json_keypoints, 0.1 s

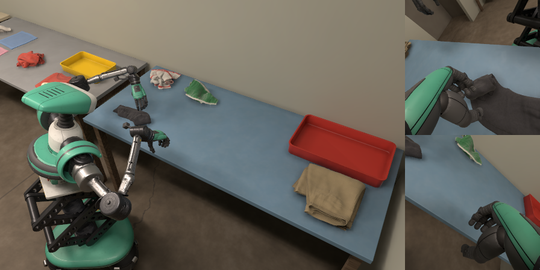R 447 -230 169, -1 0 -100, 90 43 -1, 40, tips 15 19 124, 21 74 125, 4 75 126, -12 75 122, -28 77 109. L 532 231 88, -1 4 -100, 18 98 4, 34, tips 15 -23 124, 21 -71 125, 4 -71 126, -13 -72 122, -28 -74 109. Base. Camera 78 -1316 1296, 37 63 -68, 85 -53 -3
{"right": {"points": [447.9, -229.7, 288.7, 419.9, -242.7, 168.8, 474.4, -216.6, 168.5], "thumb": [15.0, 19.3, 124.4], "index": [20.7, 74.5, 125.4], "middle": [3.6, 74.9, 125.6], "ring": [-12.5, 74.6, 121.6], "little": [-27.9, 76.7, 109.1]}, "left": {"points": [532.7, 226.6, 207.5, 536.7, 257.8, 88.6, 527.0, 205.1, 86.5], "thumb": [15.2, -22.5, 124.4], "index": [20.9, -70.9, 125.4], "middle": [4.1, -71.4, 125.5], "ring": [-12.6, -71.5, 121.9], "little": [-27.6, -73.7, 109.0]}, "base": [0.0, 0.0, 0.000]}

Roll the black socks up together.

{"right": {"points": [448.1, -230.7, 288.4, 420.0, -243.5, 168.6, 474.6, -217.4, 168.3], "thumb": [15.0, 18.4, 124.6], "index": [20.7, 73.8, 125.4], "middle": [3.6, 74.8, 125.6], "little": [-27.8, 77.4, 109.2]}, "left": {"points": [524.2, 185.4, 202.8, 531.3, 230.2, 87.4, 516.7, 169.4, 80.0], "thumb": [15.3, -17.5, 124.3], "index": [20.8, -76.0, 125.4], "middle": [4.1, -75.7, 125.5], "ring": [-12.5, -76.6, 121.8], "little": [-27.6, -77.9, 108.9]}, "base": [0.0, 0.1, 0.000]}
